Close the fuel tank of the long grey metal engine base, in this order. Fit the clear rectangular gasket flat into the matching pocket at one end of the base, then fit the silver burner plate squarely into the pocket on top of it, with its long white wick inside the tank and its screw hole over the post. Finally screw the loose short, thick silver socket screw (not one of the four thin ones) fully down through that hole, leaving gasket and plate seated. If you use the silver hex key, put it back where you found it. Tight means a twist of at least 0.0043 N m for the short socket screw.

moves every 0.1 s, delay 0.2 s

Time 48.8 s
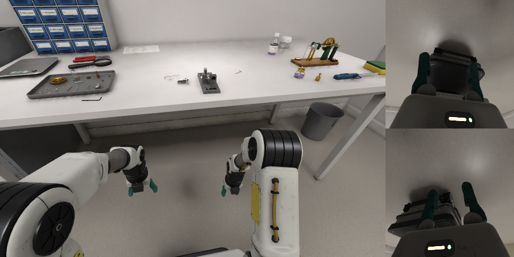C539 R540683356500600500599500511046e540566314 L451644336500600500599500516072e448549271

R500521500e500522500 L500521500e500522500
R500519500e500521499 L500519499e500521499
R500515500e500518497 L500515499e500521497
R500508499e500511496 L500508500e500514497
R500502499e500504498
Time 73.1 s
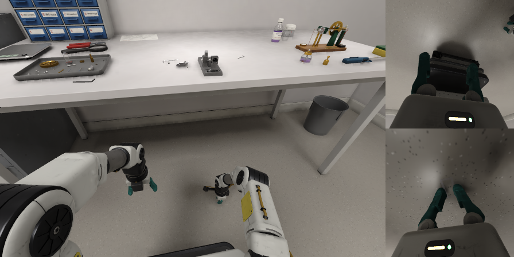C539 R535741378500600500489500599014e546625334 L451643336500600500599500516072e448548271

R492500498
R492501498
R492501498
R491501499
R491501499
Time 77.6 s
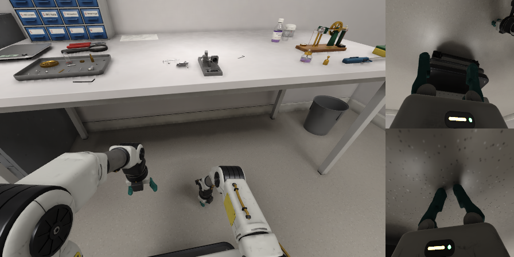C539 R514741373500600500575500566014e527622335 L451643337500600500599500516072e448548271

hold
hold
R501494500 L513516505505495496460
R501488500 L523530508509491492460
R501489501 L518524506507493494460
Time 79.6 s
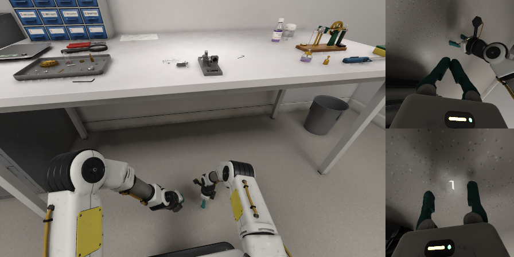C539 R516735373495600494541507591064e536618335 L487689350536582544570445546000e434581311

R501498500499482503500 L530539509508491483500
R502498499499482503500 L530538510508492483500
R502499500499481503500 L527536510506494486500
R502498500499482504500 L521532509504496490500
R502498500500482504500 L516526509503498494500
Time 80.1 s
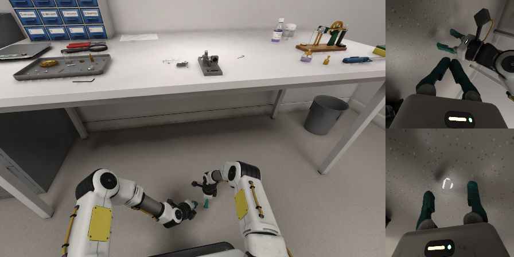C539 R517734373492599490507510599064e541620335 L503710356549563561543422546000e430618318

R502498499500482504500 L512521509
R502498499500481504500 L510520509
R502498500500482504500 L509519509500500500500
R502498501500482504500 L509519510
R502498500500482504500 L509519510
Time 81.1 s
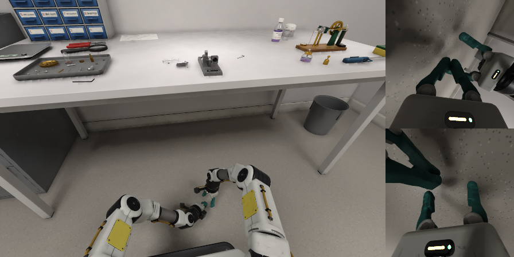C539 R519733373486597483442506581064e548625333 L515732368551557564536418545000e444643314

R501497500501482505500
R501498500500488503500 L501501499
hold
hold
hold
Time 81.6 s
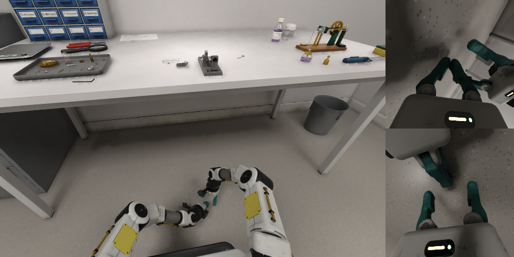C539 R519733373484597479422500562064e550627333 L517736370551557564536418545000e447646313

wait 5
L500498500
hold
hold
hold
L500503500
L500507501500499500500
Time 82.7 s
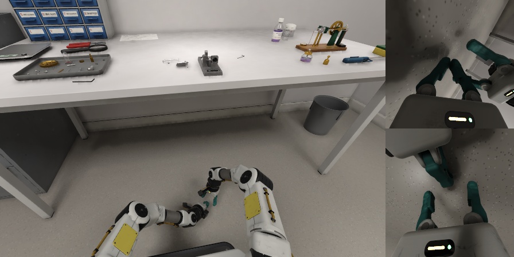C539 R519733373484597479422500563064e550627333 L517736370551557564536418544000e447646313

L500507501
L500504500e506502499
L500502500e507499501
L500501500e506498501
hold
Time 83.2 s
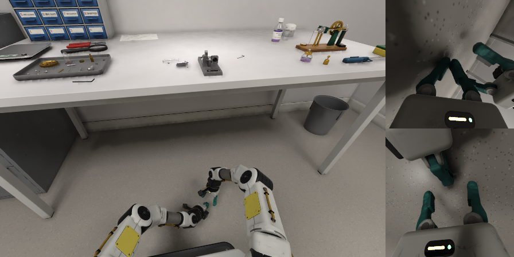C539 R519732373484597479422500563064e550627333 L517739370551557564536418545000e449648312

hold
hold
L499500498
L498500497
L497500496
L497500496
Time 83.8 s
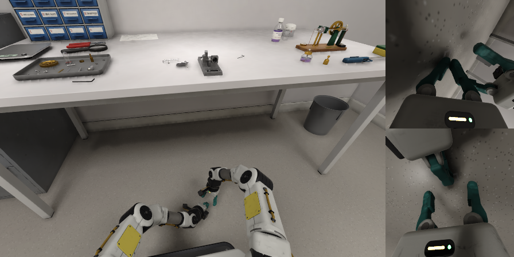C539 R519732373484597479422500563064e550627333 L517739370551557565536418545000e450647312

hold
hold
hold
L499498499
L499496499499500501500
L501496502496500503500
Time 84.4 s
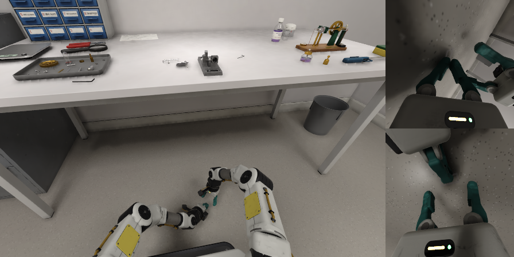C539 R519732373484597479422500563064e550627333 L516739369551557564536418545000e449647313

L502499503492500506500
L502500503490500508500
L502500502490500508500
L502499502494500505500
L501498501
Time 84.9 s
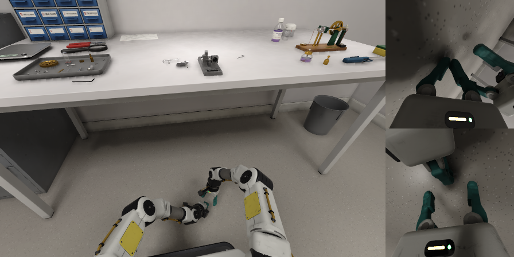C539 R519732373484597479422500563064e550627333 L517739370544570556543428555000e455640316

hold
hold
hold
L500500500
L500502500
L500503500
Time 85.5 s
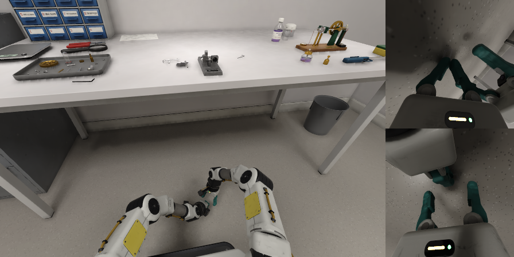C539 R519732373484597479422500563064e550627333 L517739370543572555545430556000e457638316

L500502500
L500501500
hold
hold
L500501499
hold
L499501498
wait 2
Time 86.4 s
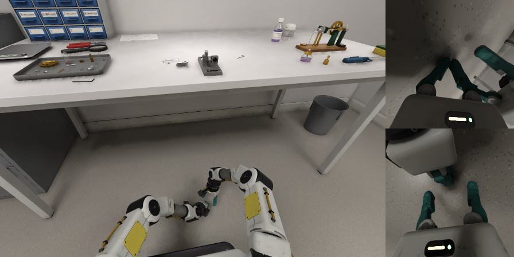C539 R519732373484597479422500563064e550627333 L517740370543571555544430556000e457639315

hold
hold
L499501497
L498501496
hold
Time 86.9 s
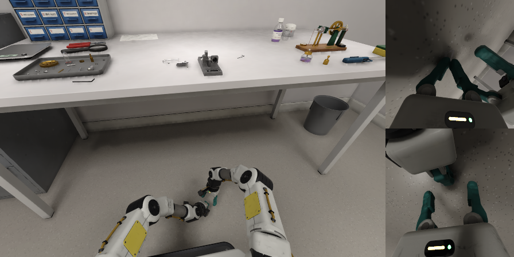C539 R519732373484597479422500563064e550627333 L517740370543571555544430556000e456639316

hold
hold
hold
R497506496497499503490
R495513493494499505500
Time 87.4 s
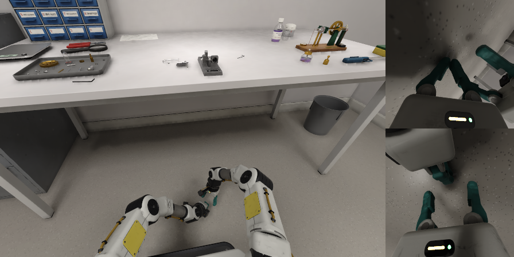C539 R519732373484597479422500563064e550627333 L517740370543571555544430556000e456639316

R496514493495499504500
R498510496
R499506498500500501500
R499505498
R499503499
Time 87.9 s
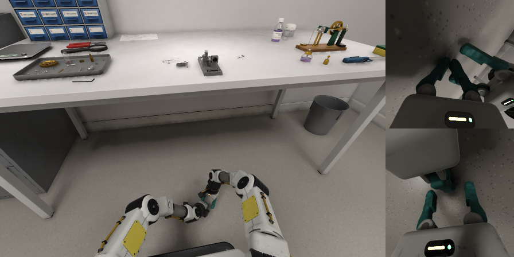C539 R518738371479594473421500562054e548635331 L517740370543571555544430556000e456639316

hold
hold
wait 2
R501500501 L500501500
R501501501 L501501501
R501502501 L501501502
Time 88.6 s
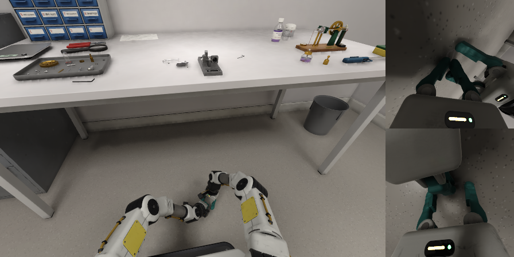C539 R518739371479594473421500562054e547636331 L517740370543571555544430556000e456639316

R500501500 L502501503
R500500500 L502501503500500500500
hold
hold
hold
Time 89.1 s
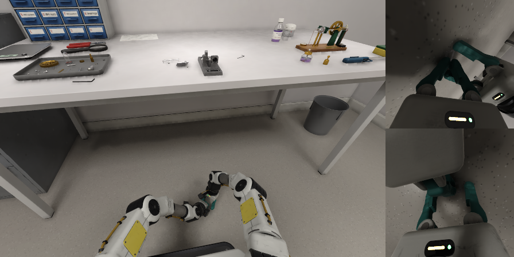C539 R518740371479594473421500562054e547637331 L517740370543572555545431556000e457639316

L500501500
R500500500 L500501499
L500501498
L499501498
hold
hold
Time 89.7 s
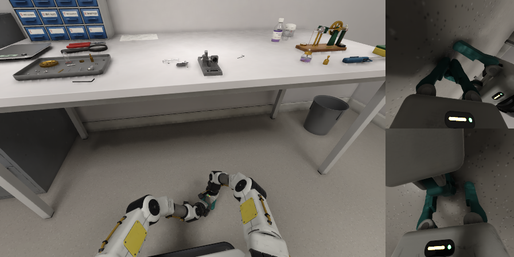C539 R518740371479594473421500562054e547638331 L517740370543572555544430556000e456639316

hold
hold
hold
R500499499
hold
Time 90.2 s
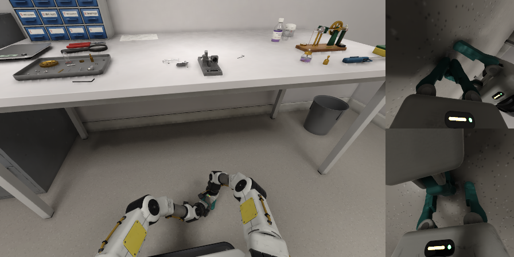C539 R518740371479594473421500562054e547638331 L517740370543572555544430556000e456639316

R499499499
hold
R500499499500500500486
hold
hold
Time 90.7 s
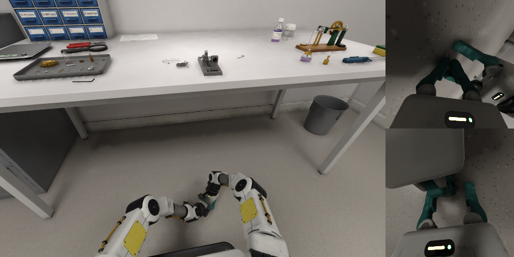C539 R518740370479594473421500562054e547637331 L517740370543572555544430556000e456639316

hold
R500500500
hold
R500500500500500499495
hold
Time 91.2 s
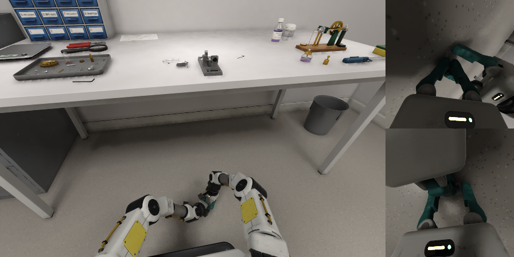C539 R518740371478594473421500562043e547637331 L517740370543572555544430556000e456639316

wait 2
L500499499
L499498498
L496494494
L492491490
L490490487
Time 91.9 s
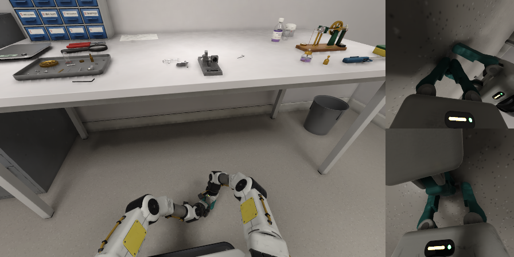C539 R518740370479594473421500562043e547637331 L516739369543572555544430556000e455638316

R500499500500500500500 L489490487
R500496500 L490489487
R501493501 L491489488
R501491501 L494493492
R501490500 L498497497
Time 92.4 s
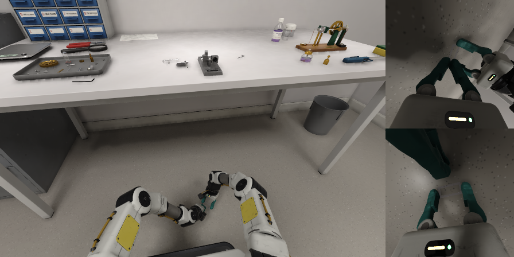C539 R518739371479594473421500562043e548636331 L511734362543572555545430556000e448631319

R501490501
R500491501e499491502
R500494500e497493502
hold
L500499500
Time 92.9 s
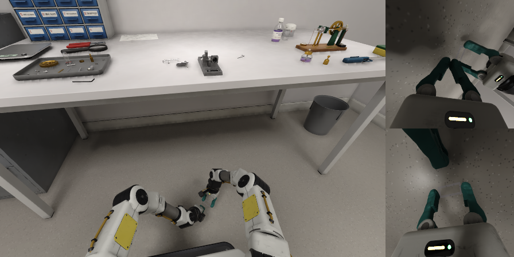C539 R518735371479594473421500562043e548632332 L510733361543572555545430556000e448630319

hold
hold
R502487499501507499500 L487484492500503506515
R505474497502514498500 L473468484499507512500
R507468496502517498500 L464461481499508515500
R506470495501517499500 L464462480498509515500
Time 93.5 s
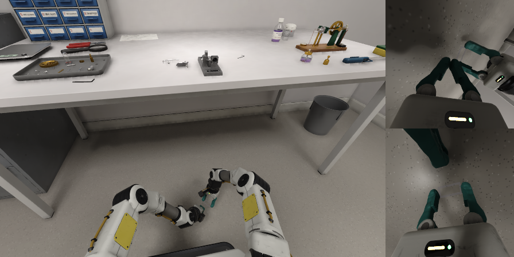C540 R519732371478594475425500567043e552624333 L507729359541574553550433555000e446620321

R505471496500517499500 L465462480497509515500
R504473495500517498500 L465461481497509514500
R502475495500518496500 L466460484499509513500
R501476495500519495500 L466459487501510513500
R501476495500519496500 L467458489503510513500
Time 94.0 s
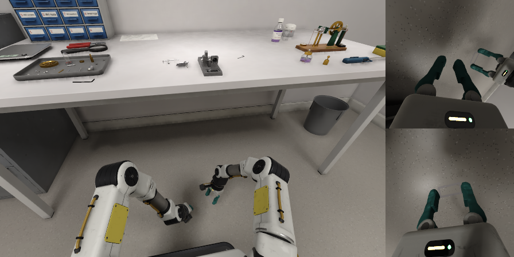C539 R521718368475596485450501586043e558606331 L489709349529584545573450547015e446589316

R500477495500519496500 L467457491504510512500
R500477495500519496500 L467456492504510512500
R500477495500519497500 L467455492503510512500
R501477495501519497500 L467455492503510512500
R500478496501519497500 L467456493503511511500
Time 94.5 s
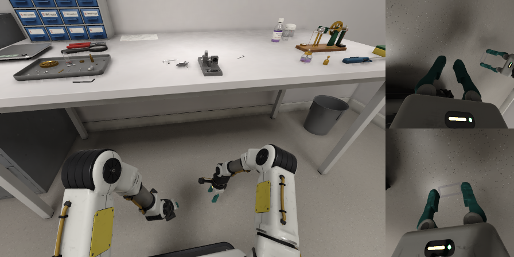C539 R522706366479597493483503598043e554590328 L472687344519587546589465530015e445565300

R500477496501520497500 L467455492503511512500
R500478495501519498500 L469457493503510511500
R500483496501514499500 L476468495502507508500
R500490498500508499500 L484481497501504506500
R500493499500505500500 L489486497501503504500
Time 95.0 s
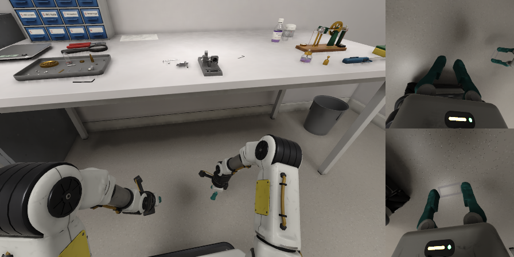C539 R522694364482598503518501598043e549577323 L456664340511587549598482511015e443550276

R500494499500505500500 L491486497501503503500
R500493499501506500500 L490486498501503503500
R500493499501505499500 L491487498500503504500
R500493498500505499500 L490487498500503504500
R500493498500505500500 L490487498501503503500
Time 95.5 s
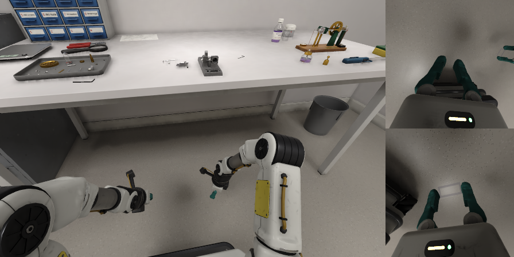C539 R522691363483598505528500596043e548574321 L450657339507587549599489505015e441548268

R500493498501505500500 L490488497501503503500
R500493499501506500500 L491488497500503503500
R500493499501506500500 L491487497500503503500e490500484
R500493498500505500500 L491486498501503503500e488501483
R500493498500505500500 L491486498501502503500
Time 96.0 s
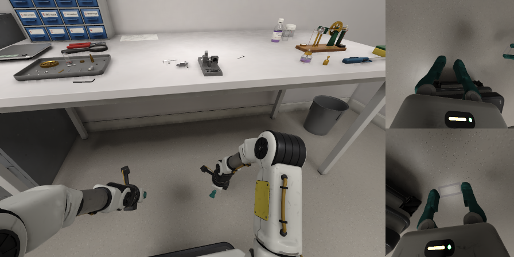C539 R522688363484598508538499593043e546570319 L445651338505587549600495500015e438547260

R500493498500506500500 L491487497501502503500
R500489498501510500500 L493490498501502502500
R500482497502515499500
R500478495502518500500
R501477495503519501500
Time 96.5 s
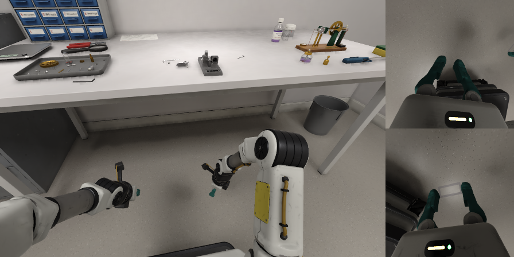C539 R522683362485598511550498586043e543565315 L441645337503587550600499495015e433547253

R501477495503519501500
R500477495502519501500
R500477495502520502500
R500477495503520502500
R500478496503519502500
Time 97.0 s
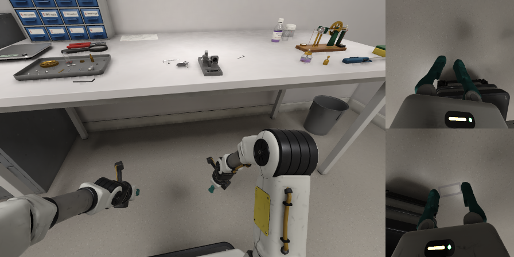C539 R522671359489597520577495564043e538556303 L441645337503587550600499495015e433547253

R500478496503519502500
R501478495503519503500
R501477495504518503500
R500478495504518504500
R500478495503518504500
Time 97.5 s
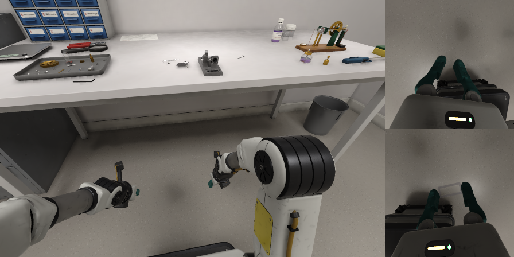C539 R523660357494596529595497532043e534550290 L441645337503587550600499495015e434547253

R500484497502513503500
R500493498501506501500
hold
hold
R500499500
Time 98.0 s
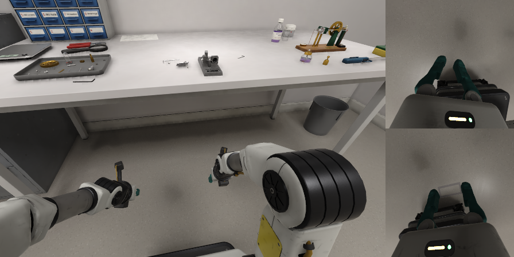C539 R523652355496594534599500511043e533548283 L441645337503587550600499495015e433547253

R500498500 L500498499
R500495500e500496500 L500496499e501496500
R500492500e500492500 L500492500e502492501
R500489500e500489501 L500489500e501488501
R500486500e500486500 L500486500e500486500
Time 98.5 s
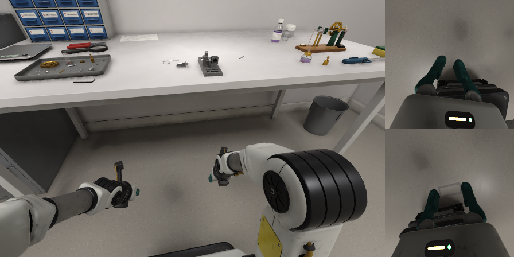C539 R523652355496594534599500511043e533548283 L441645337503587550600499495015e434547253

R500482500e500482500 L500482499e500482500
R500479499e500479500 L500479499e500479500
R500476499e500478499 L500476499e500478499
R500474500e500478497 L500474500e498479496
R500474500e501478496 L500473500e496480495
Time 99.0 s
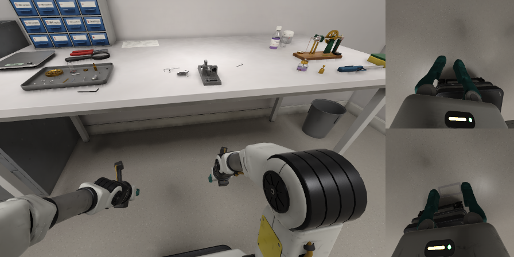C539 R523652355496594534599500511043e533548282 L441645337503587550600499495015e434547253

R501475499e501478498 L501475499e497480497
R501478499e500478500 L500478499e500478500
R500478500e500478500 L500478500e501478500
R500478500e500479500 L500477500e500479500
R500479500e500479500 L500479500e500479501
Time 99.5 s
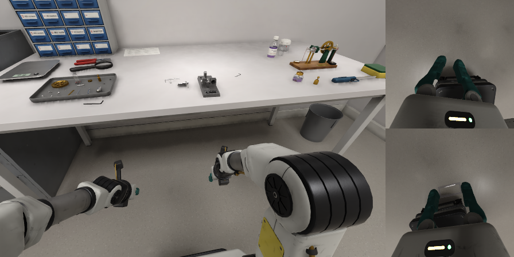C539 R523650355496594534599500511043e534547281 L441643337503587550600499495015e433548252

R500479499e500479500 L500479499e500479500
R500479499e500479500 L500479499e501479500
R500478500e500479500 L500477499e500479500
R500478500e500479501 L501478500e500479501
R500477500e500478499 L501477500e499479500
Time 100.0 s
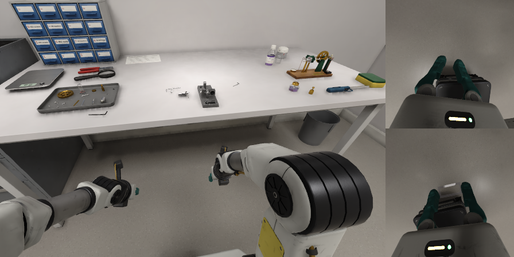C539 R523650355496594534599500511043e534547281 L441643337503587550600499495015e433548251

R500478499e500478499 L500478500e500478500
R500479499e500479500 L500479499e501479501
R500479500e500479501 L500479499e501479501
R500479500e500479501 L500479499e500478501
R500477499e500478499 L500477500e499478500
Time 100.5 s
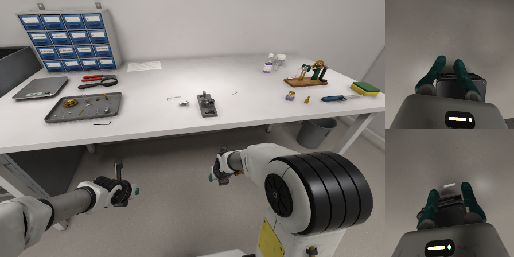C539 R523650355496594534599500511043e534547281 L441643337503587550600499495015e433548251

R500477499e500478499 L500477500e500478500
R500478500e500478500 L500478499e501478500
R501479500e500479501 L500479499e501478501
R501477499e500478499 L500477500e500479500
R500478499e500479499 L500477500e500479500
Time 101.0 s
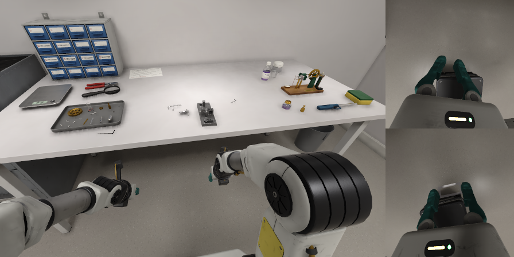C539 R523650355496594534599500511043e534547282 L441643337503587550600499495015e433548252

R500478500e500479501 L500478499e500479500
R500478500e500479500 L501478499e500479500
R500479499e500479500 L501479499e500479501
R500478499e500479500 L500478500e500479500
R500479500e500479501 L500479500e501478501
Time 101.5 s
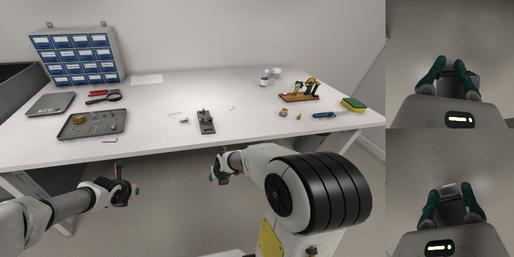C539 R523650355496594534599500511043e534547281 L441643337503587550600499495015e433548251

R500479500e500479501 L500479499e500479501
R500479499e500479500 L500479499e500479500
R500478499e500479500 L500479499e500479500
R500478499e500479500 L500478500e500479500
R500478500e500479500 L500477500e500479500
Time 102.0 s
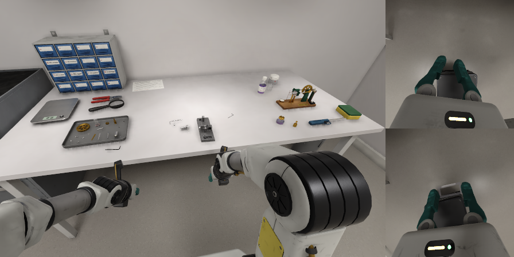C539 R523650355496594534599500511043e534547282 L441644337503587550600499495015e433548252

R501478499e500479500 L500478499e500479500
R501478499e500478500 L500478499e500478500
R500478499e500478500 L501478499e500478501
R500478500e500479500 L500478499e500478500
R500479500e500479501 L500479499e501479501
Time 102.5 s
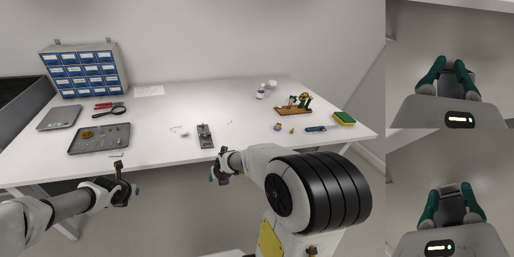C539 R523651355496594534599500511043e534547282 L441643337503587550600499495015e433548252

R500481499e499479503 L500481500e503478504
R500485499e499481504 L500485500e504479506
R500489499e500486503 L500489499e503485504
R500492500e500492500 L500492499e500492500
R500495500e500497499 Le499497499
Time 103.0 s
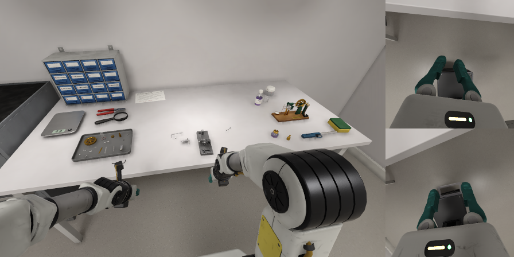C539 R523652355496594534599500511043e533548283 L441645337503587550600499495015e434547253

hold
hold
R500498499 L501498500
R500494499e500495499 L501494499e500495500
R501487499e500488500 L500487499e500488500
R501480499e500481500 L500480499e500481500
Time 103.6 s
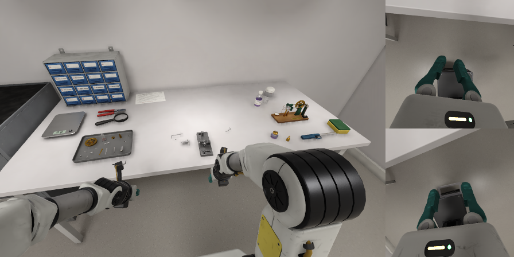C539 R523652355496594534599500511043e533547283 L441645337503587550600499495015e434547253

R500475499e500478498 L500475499e498479497
R500472499e501477496 L500471499e496479494
R500474500e501478497 L500474499e497479496
R500477499e500479500 L500478499e499479500
R500478499e500479500 L501478500e500479500
